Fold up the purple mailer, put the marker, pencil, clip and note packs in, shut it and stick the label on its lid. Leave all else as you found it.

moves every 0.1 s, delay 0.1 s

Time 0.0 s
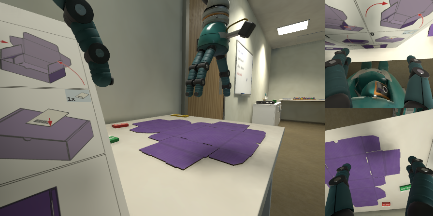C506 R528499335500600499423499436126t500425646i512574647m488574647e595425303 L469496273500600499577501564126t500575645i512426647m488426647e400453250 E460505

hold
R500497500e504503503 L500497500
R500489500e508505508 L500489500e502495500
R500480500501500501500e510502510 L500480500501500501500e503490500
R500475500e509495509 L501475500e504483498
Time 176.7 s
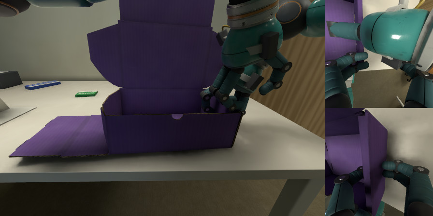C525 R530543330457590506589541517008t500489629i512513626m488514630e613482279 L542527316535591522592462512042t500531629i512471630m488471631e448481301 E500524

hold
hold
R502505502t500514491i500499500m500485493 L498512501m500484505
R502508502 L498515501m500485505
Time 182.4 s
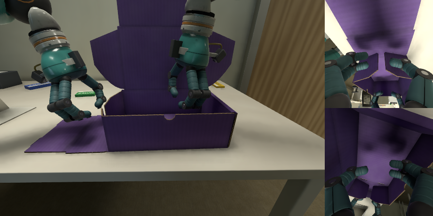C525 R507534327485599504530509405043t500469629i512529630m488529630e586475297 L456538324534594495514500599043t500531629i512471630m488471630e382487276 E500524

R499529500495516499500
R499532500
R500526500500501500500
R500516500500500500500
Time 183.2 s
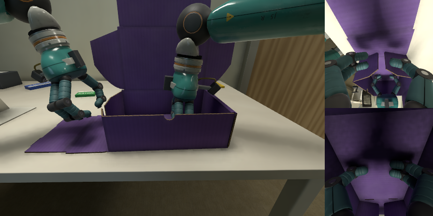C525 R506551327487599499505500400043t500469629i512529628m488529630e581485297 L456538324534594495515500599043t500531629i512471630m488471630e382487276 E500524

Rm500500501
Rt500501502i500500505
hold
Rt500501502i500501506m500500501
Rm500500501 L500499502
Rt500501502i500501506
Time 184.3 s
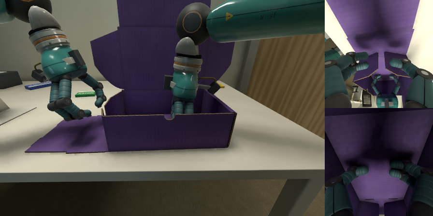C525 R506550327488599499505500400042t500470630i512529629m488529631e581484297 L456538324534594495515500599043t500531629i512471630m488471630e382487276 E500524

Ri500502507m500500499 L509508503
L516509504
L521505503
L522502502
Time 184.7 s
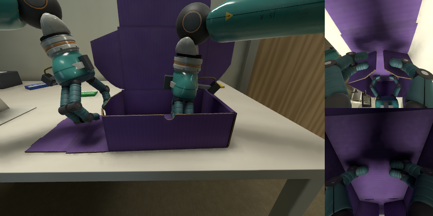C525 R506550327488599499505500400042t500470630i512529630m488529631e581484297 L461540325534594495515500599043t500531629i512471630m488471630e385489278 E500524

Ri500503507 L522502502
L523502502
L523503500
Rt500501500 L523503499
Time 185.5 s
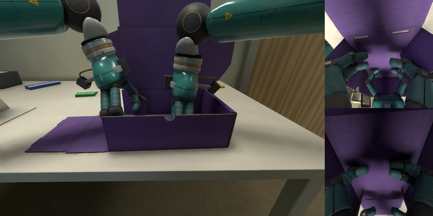C525 R506550327488599498505499400041t500470629i512528630m488529630e581484297 L481542324534594495515500599042t500530629i512471630m488471630e398493287 E500524

L508502500
L501501503
Ri500506508 L500501509m500499500
L500501511
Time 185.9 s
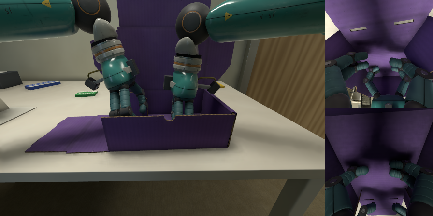C525 R506550327488599498505499400041t500470629i512528630m488529630e581484298 L485542324534594495515500599042t500530630i512471630m488471631e401494289 E500524

Ri500507508
Lt500500499
Ri500507508 Lm500500499
Ri500508508
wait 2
Ri500508508
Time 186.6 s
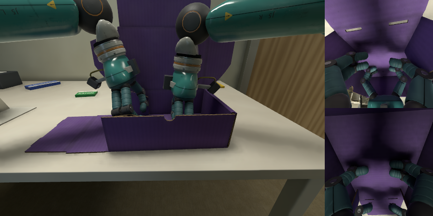C525 R506550327488599498505499400042t500470629i512529630m488529630e581484297 L485542326534594495515500599042t500530629i512471630m488471630e402493289 E500524

hold
Ri500509508 L499502502
hold
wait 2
Ri500509509 L485498500
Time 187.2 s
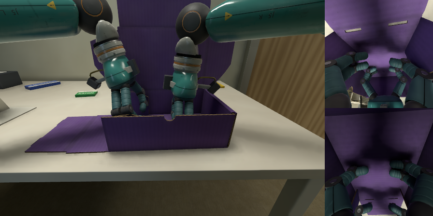C525 R506550327488599498505499400042t500470629i512529630m488529630e581484297 L484543326534594495515500599042t500530629i512471630m488471630e402493289 E500524

L469495499
L463494498t500501501m500499501
L462494498
L456493496
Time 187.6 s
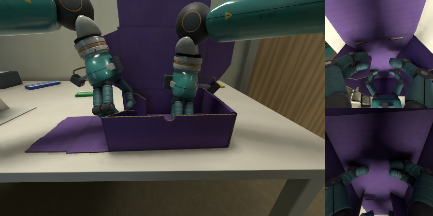C525 R506550328488599498505499400042t500470629i512529630m488529630e581484297 L474541325534594496514499599042t500530629i512471630m488471630e394491285 E500524

Ri500510508 L452493493500502501500m500501500
L461492493504512502500t500499499
L473493495508523503500
L479494496510528504500
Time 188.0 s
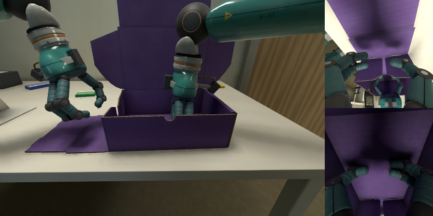C525 R506550328488599498505499400042t500470629i512529630m488529630e581484297 L457538323533594496518498598043t500531630i512471630m488470631e381486275 E500524

L479496497511528504500
L479498498511528504500
L478500499511529504500
L478504501511528504500
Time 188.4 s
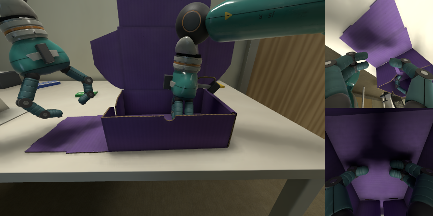C525 R506550328488599498505499400042t500470629i512530630m488529630e581484297 L447535321527596498556486582042t500530629i512471630m488471631e376482271 E500524

L479507502511528504500
Ri500510508 L481511503511528504500
L482513505511529504500
L484516506511529504500
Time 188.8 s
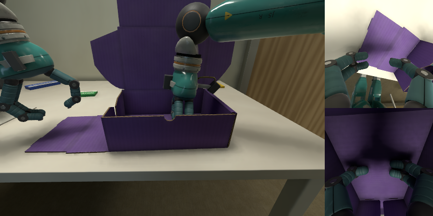C525 R506550328488599498505499400042t500470629i512530630m488529630e581484297 L436537321522597506588478542042t500530629i512471630m488471631e371480265 E500524

L486516507510526504500e495498492
L492510505506516502500
hold
L500502501500501500500
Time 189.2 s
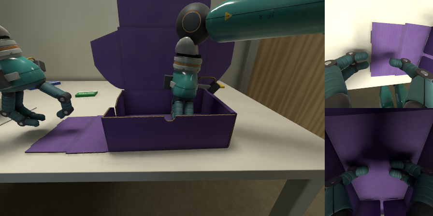C525 R506550328488599498505499400042t500470629i512530630m488529630e581484297 L430543323520597511598479505042t500530629i512471630m488471631e369480262 E500524

L500501501
hold
L500502501
L500511501
L500520501
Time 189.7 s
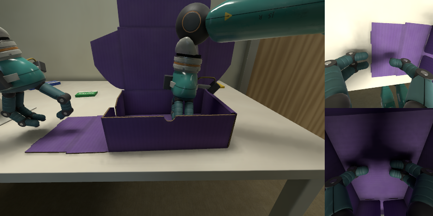C525 R506550328488599498505499400042t500470629i512530630m488529630e581484297 L430543323520597511598479504042t500530629i512471630m488471631e369480262 E500524

L501520501
Ri500511508 L502515501
L504508501
L508506501m500499501
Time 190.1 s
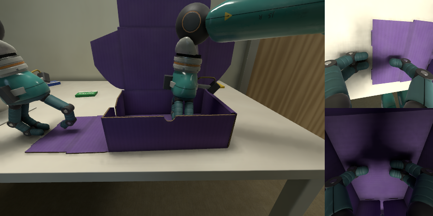C525 R506550328488599498505499400042t500470629i512530630m488529630e581484297 L430550323520597511598479504041t500530629i512471630m488472629e370483262 E500524

L511506501m500498502
L511505501m500498503
hold
Lm500500504
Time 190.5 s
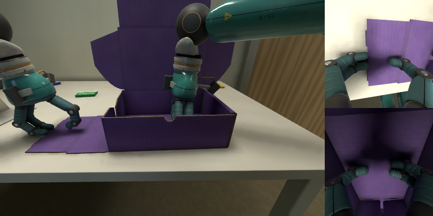C525 R506550328488599498505499400042t500470629i512530630m488529630e581484297 L433551324519598511598480504042t500530629i512471630m488470628e371485264 E500524

Li500501500
Lm500501504
L504505500m500501504
L504502500500500497500i500502500m500501504
L504498500500500494500
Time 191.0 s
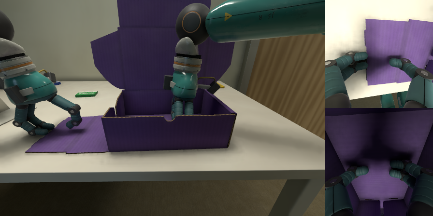C525 R506550328488599498505499400042t500470629i512530630m488529630e581484298 L434550324519598511598481504043t500530629i512470631m488469630e372485264 E500524

L504493500501500490500m500502504
L505488501501500486500i500504499m500503503
L505484501501500483500i500501499m500506500
L505481501501500481500m500509498
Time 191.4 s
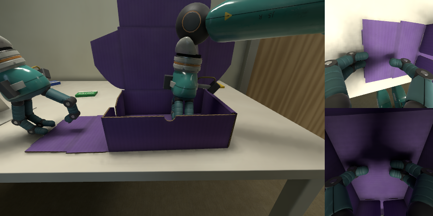C525 R506550328488599498505499400042t500470629i512530630m488529630e581484297 L435546323533593512594466504045t500530629i512472631m488463636e369483260 E500524

L507481501501500480500i500499500m500512496
L510481501501500480500m500515495
L513482501501500480500m500519494
L514484501501500481500m500521494
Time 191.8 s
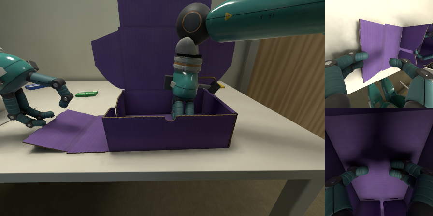C525 R507550328489599498505499400042t500470629i512530630m488529630e581484297 L436537324557581513582442503047t500530629i512471630m488460633e365481253 E500524

L512491501500500487500m500519495
Lm500512498
L504501501500499497500
Lm500501502
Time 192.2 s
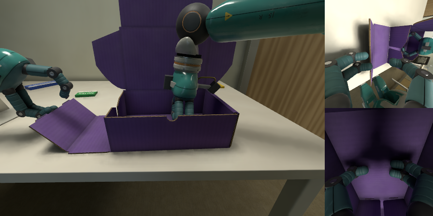C525 R506550328488599498505499400042t500470629i512530630m488529630e581484297 L439533324568572513573432503037t500530629i512471630m488480626e365483251 E500524

Ri500510508 Lm500498503
L503500501m500495504
L506497501500500497500m500493505
L511493501501499494500m500492505
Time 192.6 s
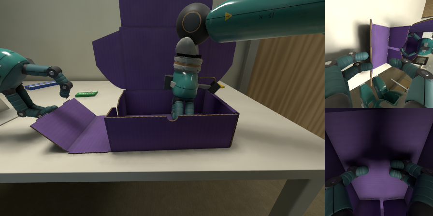C525 R507550328488599498505499400042t500470629i512530630m488529630e581484297 L439533324568572514572431503037t500530629i512471630m488480627e364484251 E500524

L517490502501499493500m500492505
L523490502501500494500m500491505
L525491502500500494500m500491505
L525492502500500493500m500490505
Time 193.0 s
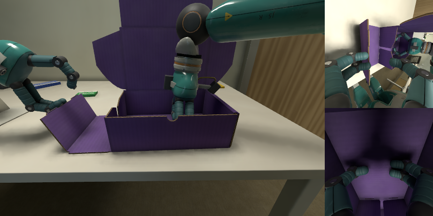C525 R507550328488599498505499400042t500470629i512530630m488529630e581484297 L447528324574565516566425503039t500530629i512471630m488476629e365485251 E500524

Ri500509508 L524495502500500493500m500490505
L523497502501500494500m500491504
L520498502500500494500m500492503e504508505
L519498502500500493500e504509504
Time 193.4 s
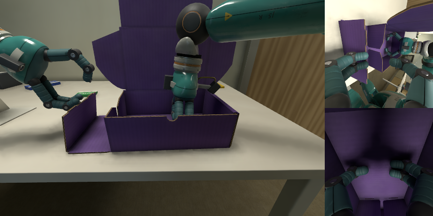C525 R506550328488599498505499400042t500470629i512530630m488529630e581484297 L456525325579559516559419502042t500530629i512471630m488470632e367488254 E500524

L518500502500500493500e505511503
L516502502501500494500m500499500
L515506502500500495500m500501499
L515508502500500496500m500502499
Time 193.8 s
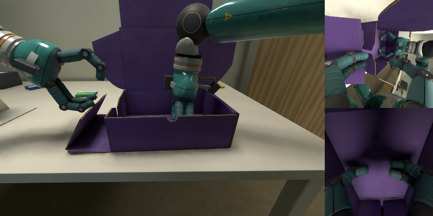C525 R506550328488599498505499400042t500470629i512530630m488529630e581484297 L464525325584551516551414502045t500530629i512471630m488465633e369493256 E500524

L509506501500500497500m500503499
L503503501m500503499
Lm500503499
hold
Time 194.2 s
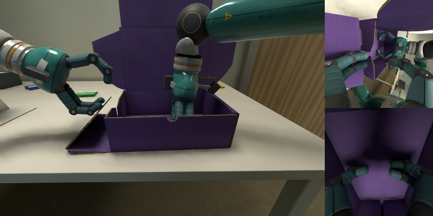C525 R506550328488599498505499400042t500470629i512530630m488529630e581484297 L467526325586548516548413502043t500530629i512471631m488469631e371497257 E500524

Lm500502499
L499499501t500504502i500496502m500497501
L495490501500499501500t500507508i500487513m500487514
L489482500501498502500t500519516i500480516m500476518
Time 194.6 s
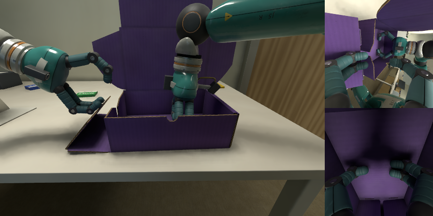C525 R506550328488599498505499400042t500470629i512530630m488529630e581484297 L466526325586548516549413502045t500532630i512469632m488469631e371496257 E500524

L483479500t500521514i500484511m500476514
L480482500t500516508i500487505m500480506
L478483500m500485501
L477484499
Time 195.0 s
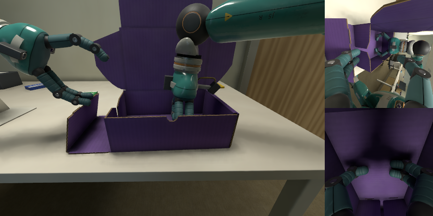C525 R506550328488599498505499400042t500470629i512530630m488529630e581484297 L459516324585550518550414502091t500553646i512449646m488442649e367489254 E500524

L471487499t500501499m500501499
L467492499m500507498
L477496500m500508498
Lt500501500
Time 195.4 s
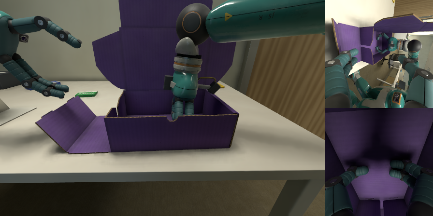C525 R506550328488599498505499400042t500470629i512530630m488529630e581484297 L447511323585550518550413502093t500554645i512446647m488443648e363484247 E500524

hold
hold
hold
hold
L489512500
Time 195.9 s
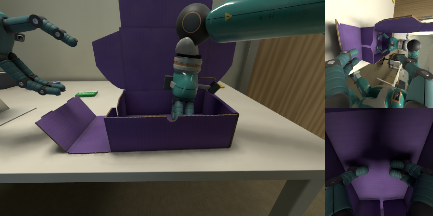C525 R506550328488599498505499400042t500470629i512530630m488529630e581484297 L446511324585549518550413502092t500555645i512446647m488446647e363484247 E500524

L478522500
L477527500
L484528500
L496529501
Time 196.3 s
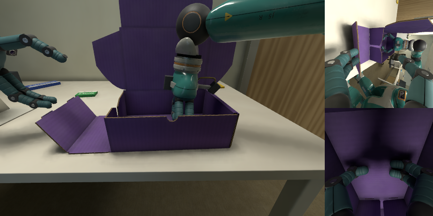C525 R507550328488599498505499400042t500470629i512530630m488529630e581484297 L438520323585549518550413502092t500555645i512446647m488446647e362487243 E500524

L506529502500500501500
L511527502500500502500
L513526502
L519520502499500502500
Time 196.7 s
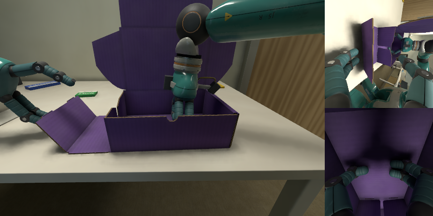C525 R506550328488599498505499400042t500470629i512530630m488529630e581484297 L440531323585550518551414502092t500555645i512446647m488446647e364493243 E500524

L525512503499499502500
L524505503
L519501502500500501500
L513495501
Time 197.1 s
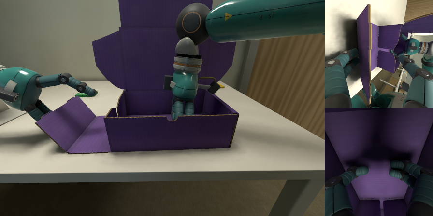C525 R506550328488599498505499400042t500470629i512530630m488529630e581484297 L450537324583552518553415503092t500555645i512446647m488445646e367497247 E500524

L510490501
L510486501m500504501
L511484501i500503500
L512483501500500497500m500507501
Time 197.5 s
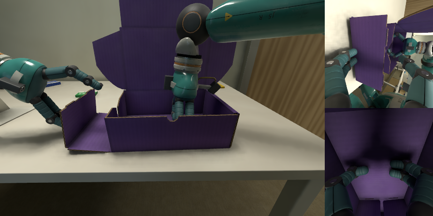C525 R507550328489599498505499400042t500470629i512530630m488529630e581484297 L454532324582554518554416503096t500555645i512443646m488440645e367495250 E500524

L513485501m500509502
L511491501i500507501m500512502
Li500508501m500514503e501502502
Li500509501m500515503
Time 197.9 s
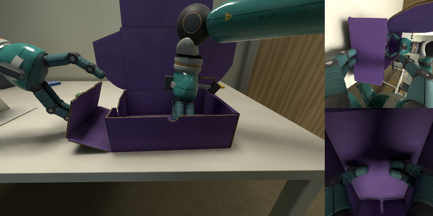C525 R507550328489599498505499400042t500470629i512530630m488529630e581484297 L456526324582554518555416503098t500555645i512442646m488439645e367492252 E500524

Li500509501m500516503
Lm500516502
Li500507501m500516502
L508502501500500495500m500515502
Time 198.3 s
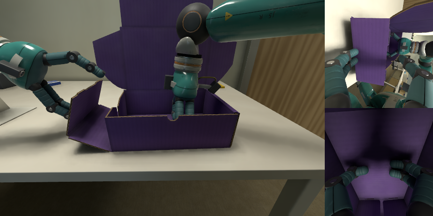C525 R507550328489599498505499400042t500470629i512530630m488529630e581484298 L456526324582555518555417503093t500555645i512447646m488443646e367491252 E500524

Lm500515502
hold
Li500501501
Li500499501m500512503
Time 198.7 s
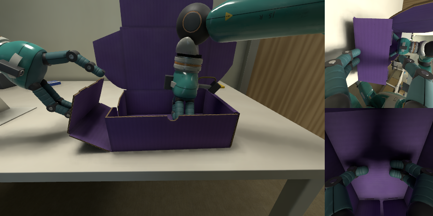C525 R507550328489599498505499400042t500470629i512530630m488529630e581484298 L456526324582554518555416503089t500555646i512451647m488447646e367491252 E500524

Li500498501m500511503
Li500496500
L511501502i500496500m500510502
L515497502500500494500i500497499
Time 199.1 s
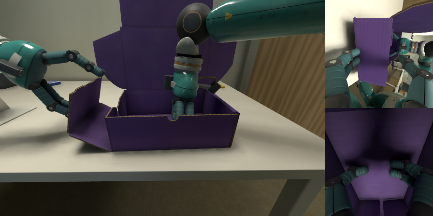C525 R507550328489599498505499400042t500470629i512530630m488529630e581484298 L456525324582554518555416503090t500555645i512449647m488447647e367491252 E500524

L518497502m500509502
L520500502
L518504502500500494500i500499500m500499502
L514506502500500493500m500488502
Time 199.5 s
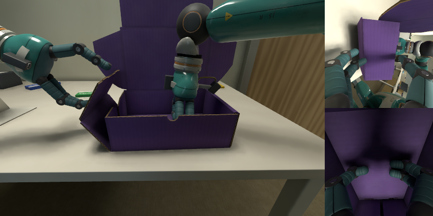C525 R507550328489599498505499400042t500470629i512529630m488529630e581484298 L461522325584552518552415503082t500555645i512447647m488466647e368491254 E500524

L510505503500505492500m500479502
L507504506500512491500m500472502
Ri500510508 L505504506500511492500m500467500
Lm500462499
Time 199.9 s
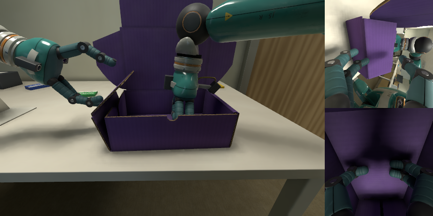C525 R507550328489599498505499400042t500470629i512529630m488529630e581484298 L464521326590542508543410498083t500556645i512446647m488465648e372498257 E500524

Lm500476495
Ri500510508 Lm500494498
L500500501i500501500m500508500
Lm500512501
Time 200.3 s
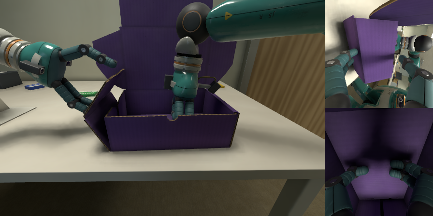C525 R507550328489599498505499400042t500470629i512530630m488529630e581484297 L465522326591541507541409497099t500555645i512444647m488434645e373500258 E500524

L500501501500500499500t500493500i500501500m500507501
L499502502500500497500t500491500i500501500m500511501
L499504503500501496500i500501500m500513500
L499505502500501497500t500495500m500507500
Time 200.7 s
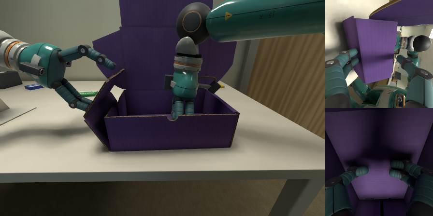C525 R507550328489599498505499400042t500470629i512530630m488529630e581484297 L465522326592538507538408497086t500549645i512444646m488446646e374501258 E500524

Ri500509508 L500504502500500498500t500496498m500498500
L501503502499500498500t500496497
L501503502t500496495
L501504501500500499500t500495493
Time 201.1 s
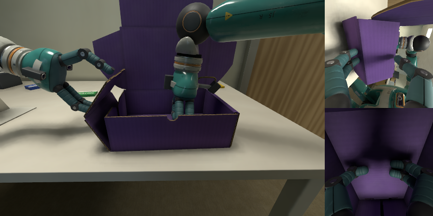C525 R507550328489599498505499400042t500470629i512530630m488529630e581484297 L465524326593535506535406497081t500543643i512445646m488446646e375504257 E500524

L501505501500500498500t500492490
L502505502t500488489
L503505502
L504505501
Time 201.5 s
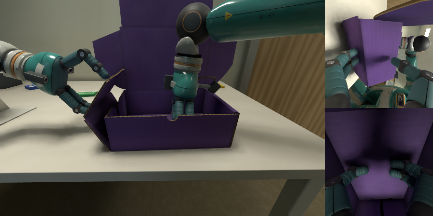C525 R507550328489599498505499400042t500470629i512530630m488529630e581484297 L465525326594534506534406497072t500534634i512445646m488445646e376506257 E500524

L504505501500500499500
L503505501t500500501i500501500m500502500
L502505502t500503508i500505501m500506501
L502505502500500499500t500507510
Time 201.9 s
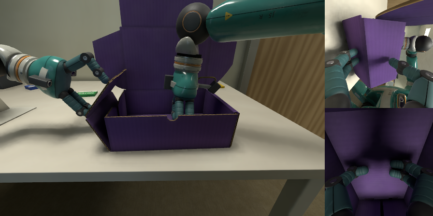C525 R507550328489599498505499400042t500470629i512530630m488529630e581484297 L466526326594533506533406497067t500529630i512445646m488446646e376507257 E500524

L502504502t500506507i500505501
L501504501499500498500t500503503i500503500
L501504501i500502500
L501505501t500499499i500502500m500502500
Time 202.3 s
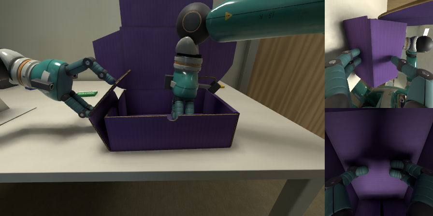C525 R507550328489599498505499400042t500470629i512530630m488529630e581484297 L467528327595532506532405497068t500536639i512450647m488451647e377508257 E500524

L500504501
L500503501500500499500t500499498
hold
Li500501500m500501500
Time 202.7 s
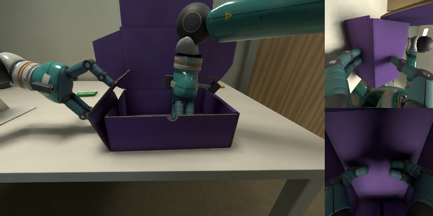C525 R507550328489599498505499400042t500470629i512530630m488529630e581484297 L467529327595531506531405497066t500535638i512451647m488452647e378509257 E500524

Lt500499499
hold
Li500501500m500501500
hold
hold
Li500501500m500501500
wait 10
L488502501500500504500
L475504500501500507500
L468507499501499509500t500499499i500502500m500502500
